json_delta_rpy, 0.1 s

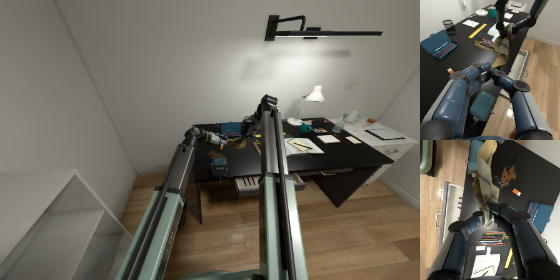R 722 -305 1049, 23 25 -94, 91 28 30, 0, tips 0 -7 147, 12 4 147, -12 5 149. L 700 -180 1037, 39 -77 -50, -89 -45 0, 0, tips 0 5 147, 12 -6 148, -12 -5 148. Camera 47 -10 1535, 80 -9 -60, -11 -99 0

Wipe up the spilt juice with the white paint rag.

{"right": {"position": {"x": 0.1, "y": -2.2, "z": -4.0}, "rotation": {"roll": 1.5, "pitch": -0.1, "yaw": 0.0}}, "left": {"position": {"x": 0.9, "y": -5.6, "z": 2.9}, "rotation": {"roll": 0.0, "pitch": 0.0, "yaw": 0.5}}}
